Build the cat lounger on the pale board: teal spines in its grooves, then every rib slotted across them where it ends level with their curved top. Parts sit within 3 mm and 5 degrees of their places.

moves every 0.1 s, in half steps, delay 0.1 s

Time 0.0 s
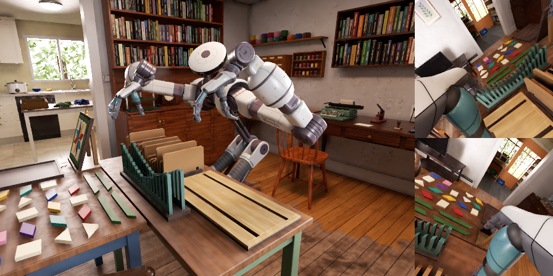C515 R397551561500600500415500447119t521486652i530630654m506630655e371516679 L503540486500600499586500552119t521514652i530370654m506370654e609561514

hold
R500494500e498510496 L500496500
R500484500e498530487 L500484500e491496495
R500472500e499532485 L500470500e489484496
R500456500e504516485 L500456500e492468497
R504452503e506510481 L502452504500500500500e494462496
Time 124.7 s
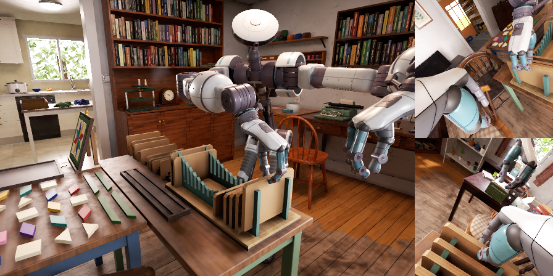C515 R546575422502600501564499423008t520546654i529574655m505574655e477514541 L588551379500600500597500523018t519460653i530422655m506422655e666511479

R498518501e500508500
R497504499
hold
hold
Rt499492500i500502500m500506500
Rt499489499i500503500m500509500
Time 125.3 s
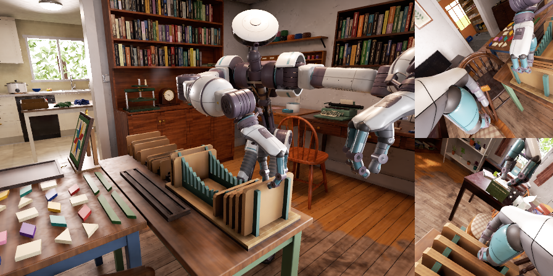C515 R546578422502600501564499423008t520546654i529575655m505574655e477516541 L588551379500600500597500523018t519460653i530422655m506422655e666511479

Rt500491498i500504500m500509499
Rt499491499i500503500m500505500
Rt499499500i499500500m500499500
Rt499502501i500499500m500497501
Rt500505500i500499499m500497500
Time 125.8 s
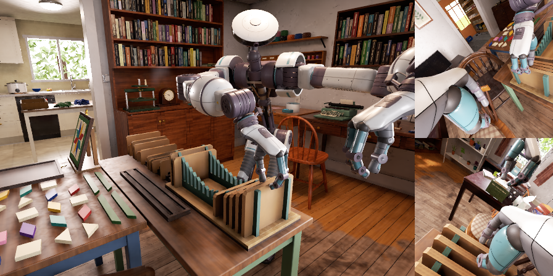C515 R546578422502600501564499423025t519535653i529579655m505583655e477516541 L588551379500600500597500523018t519460653i530422655m506422655e666511479

Ri501500499
hold
Ri500501500m501499500
Rt500501500i500501500
hold
R500498500
R500482500
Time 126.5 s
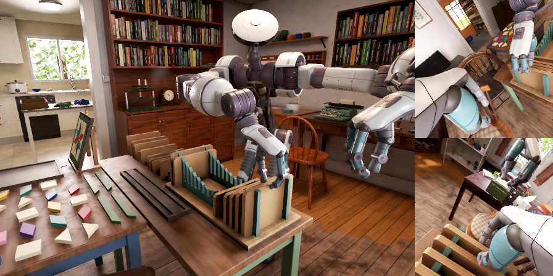C515 R546578422502600501564499423018t519540653i530579655m506579655e477516541 L588551379500600500597500523018t519460653i530422655m506422655e666511479

R497462504
R489444514
R476436532e454460520
R458442554e427460538
R442458573e411470550
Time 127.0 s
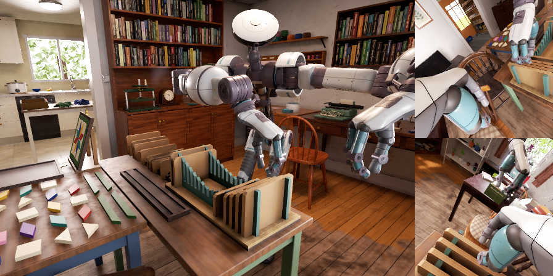C515 R543566426502600500564499423018t519540653i530579655m506579655e471510543 L588551379500600500597500523018t519460653i530422655m506422655e666511479

R434484584e403486566
R431504587e406496571
R430514588e410502575
R431514590e415504577
R431512590e423502578
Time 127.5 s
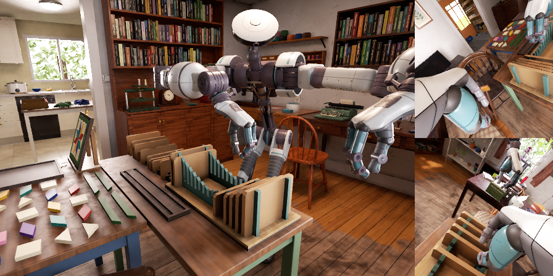C515 R525564449502600500563499423018t519540653i530579655m506579655e447506561 L588551379500600500597500523018t519460653i530422655m506422655e666511479

R431514590e427504583
R431512590e431504587
R431516592502502499500e437506589
R431514590e439504594
R431514590503500501500e445506596
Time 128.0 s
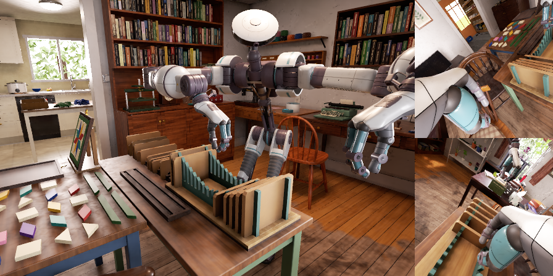C515 R507567474502600500563499422018t519540653i530579655m506579655e427506585 L588551379500600500597500523018t519460653i530422655m506422655e666511479

R431514590503500501500e450506598
R431514590e456506600
R431514590e461506602
R431512590e465504606
R431512590503502501500
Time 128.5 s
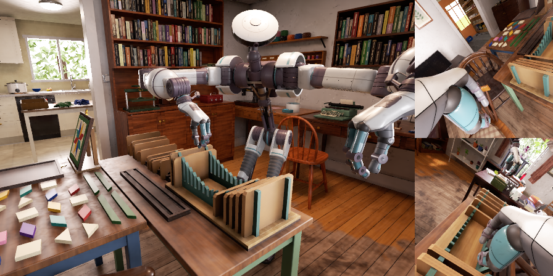C515 R489570498501600500562499422018t519540653i530579655m506579655e414508612 L588551379500600500597500523018t519460653i530422655m506422655e666511479

R431514590
R431514590
R431514590e488502611
R431516590e493496608
R430516588
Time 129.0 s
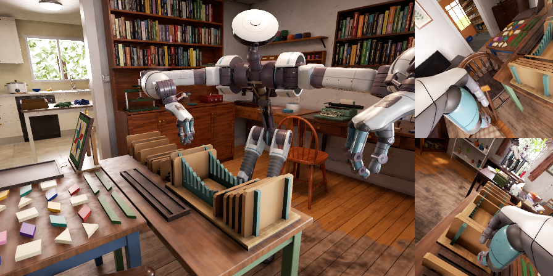C515 R471573522501600500562499421018t519540653i530579655m506579655e409510642 L588551379500600500597500523018t519460653i530422655m506422655e666511479

R432518589501502502500
R432516589
R432516589e515498604
R431516590e520492599
R431516587
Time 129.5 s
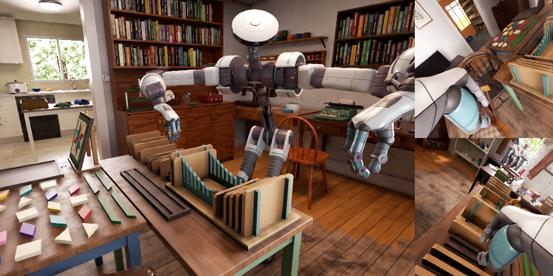C515 R452577546500600499561499421018t519540653i530579655m506579655e411510672 L588551379500600500597500523018t519460653i530422655m506422655e666511479

R432518589
R432518589
R435520585
R444530572
R458540554
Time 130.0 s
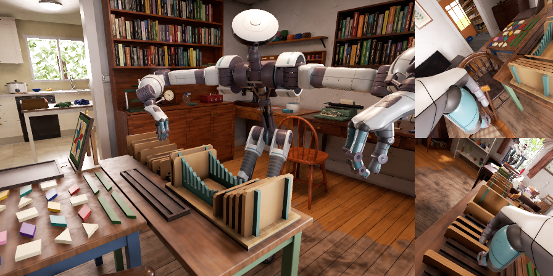C515 R435582570500600499561499421018t519540653i530579655m506579655e419509697 L588551379500600500597500523018t519460653i530422655m506422655e666511479

R476540532
R487534513
R495518503
R500506500
hold
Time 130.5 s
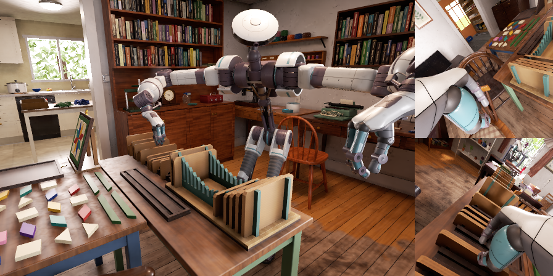C515 R430590576500600500561500421018t519540653i530579655m506579655e421510703 L588551379500600500597500523018t519460653i530422655m506422655e666511479

hold
R504510503
R504520503502502499500
R502526504
R500526500
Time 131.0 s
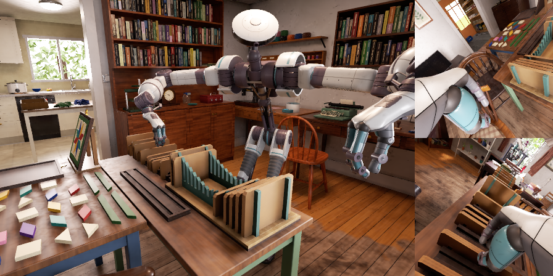C515 R430593576500600501560500420018t519540653i530579655m506579655e421510703 L588551379500600500597500523018t519460653i530422655m506422655e666511479

R500526500
R500524500
R498516501
hold
hold
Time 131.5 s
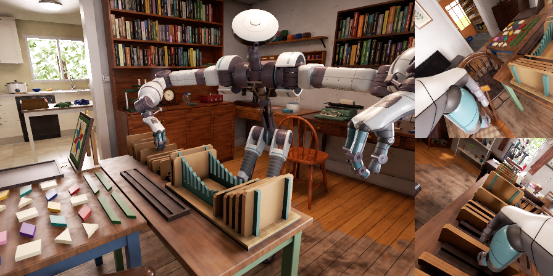C515 R430599576501600501560500420018t519540653i530579655m506579655e421511701 L588551379500600500597500523018t519460653i530422655m506422655e666511479

hold
Rt500508500i500494500m500494500
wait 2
Rt501506500i500496500m500496499
Rt502509498i500495499m499495498
Rt502512497i500493499m499493497
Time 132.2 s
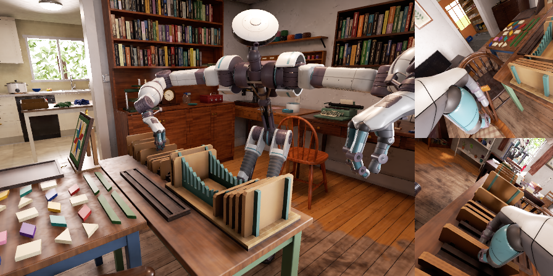C515 R430599576500600500560500420009t519545654i530575655m506575655e421511701 L588551379500600500597500523018t519460653i530422655m506422655e666511479

Rt503515495i500492497m500492496
Ri500490496m501491495
Ri500491497m502490495
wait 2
R502482499
R502464499
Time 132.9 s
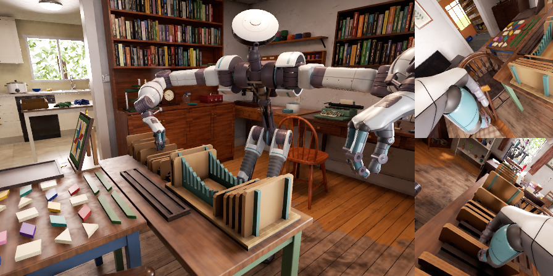C515 R430598576501600501560500420008t520545654i530574655m506573654e421511701 L588551379500600500597500523018t519460653i530422655m506422655e666511479

R503448496
R508438489
R523428469
R537428448e482490469
R551438431e474492443
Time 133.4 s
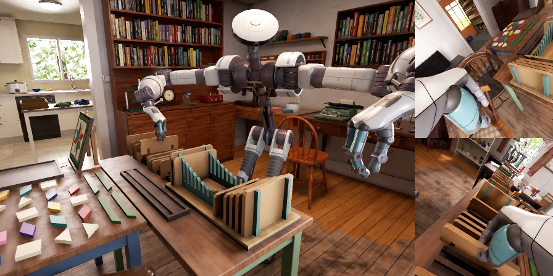C515 R434582572500600500560500420008t520545654i530574655m506573654e421509702 L588551380500600500597500523018t519460653i530422655m506422655e666511479

R560450419e470494430
R563460415
R563464415498500501500
R565464415
R566464416e478490406
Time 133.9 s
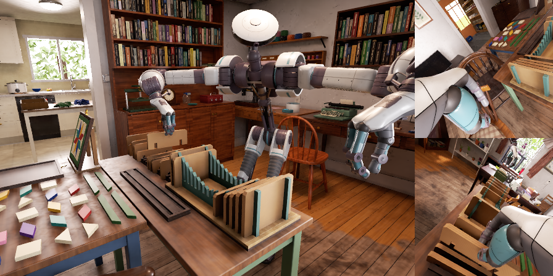C515 R450570550500600501560501420008t520545654i530574655m506573654e413508682 L588551379500600500597500523018t519460653i530422655m506422655e666511479

R566462416e482486404
R565462415e486486400
R565464415e491486400
R564466417e496484397
R563468415e502484394
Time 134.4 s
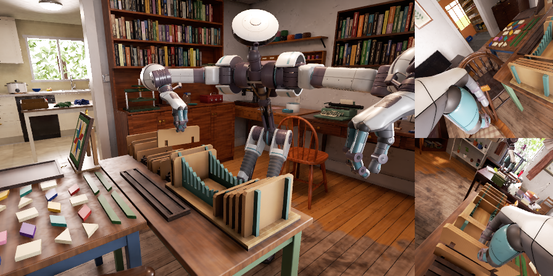C515 R467560528500600501560501420008t520545654i530574655m506573654e409505655 L588551379500600500597500523018t519460653i530422655m506422655e666511479

R567476414e507488392
R568484411e513488391
R569496413e519494390
R567506414e525498392
R567516414e527502400
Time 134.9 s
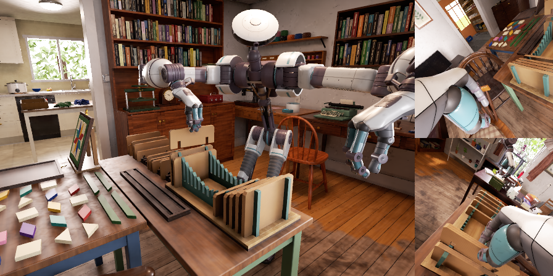C515 R485556504500600501560501420008t520545654i530574655m506573654e411501624 L588551379500600500597500523018t519460653i530422655m506422655e666511479

R565528415e532508402
R560538419e534516410
R549548436e531522427
R535552454
R518548473
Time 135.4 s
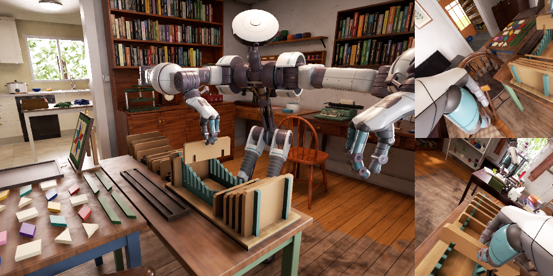C515 R501565484500600501560501420008t520545654i530574655m506573654e419504598 L588551379500600500597500523018t519460653i530422655m506422655e666511479

R508536489
R501520497
R500508500498500501500
R498500501
hold
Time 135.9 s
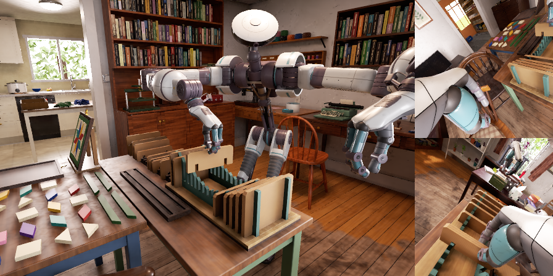C515 R502572481500600500560501420008t520545654i530574655m506573654e422508594 L588551379500600500597500523018t519460653i530422655m506422655e666511479

hold
hold
R498512501504498498500
R498524501505494497500
R499528498
R499524498502498499500
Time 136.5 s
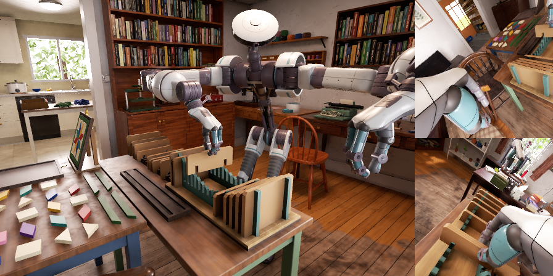C515 R502574481500600502562502421008t520545654i530574655m506573654e422510594 L588551379500600500597500523018t519460653i530422655m506422655e666511479

R500524500e503504496
R501528502
R500538500
R502550499
R502546499
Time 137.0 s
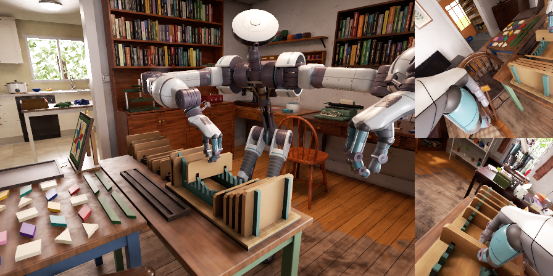C515 R502582481501600503563502422008t520545654i530574655m506573654e423514593 L588551379500600500597500523018t519460653i530422655m506422655e666511479

R500538500
R498532501
R501532502e503510496
R500530500
R500528500
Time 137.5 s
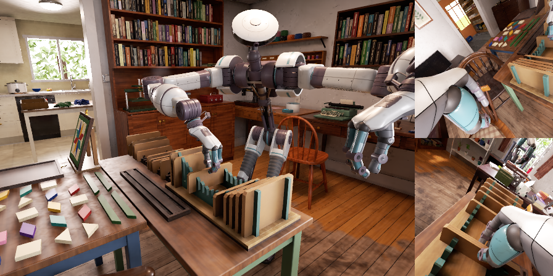C515 R502593481501600503563502422008t520545654i530574655m506573654e423519593 L588551379500600500597500523018t519460653i530422655m506422655e666511479

R500518500
hold
hold
hold
Rt499493500i500504500m500508500
Rt498488499i500507500m500508499
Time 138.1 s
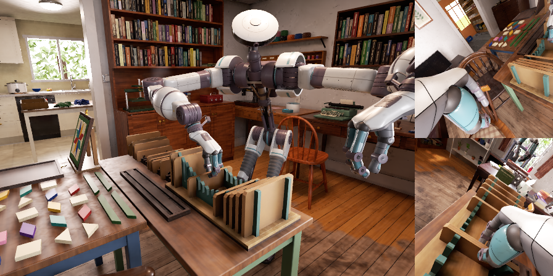C515 R502596481501600503563502422008t520545654i530574655m506573654e424521592 L588551379500600500597500523018t519460653i530422655m506422655e666511479

Rt499489499i500508500m501509499
Rt499492499m500505500
Rt500501500i500501500m500500501
Rt500505500i500498500m499498501
Rm499497501
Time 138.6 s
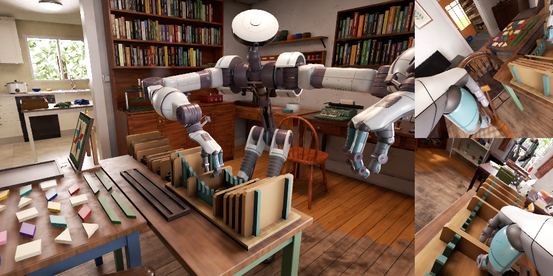C515 R502596481501600503563502422027t519534653i530581655m507582654e424521592 L588551379500600500597500523018t519460653i530422655m506422655e666511479

Rt500504500
hold
hold
hold
R500484500
R498464501
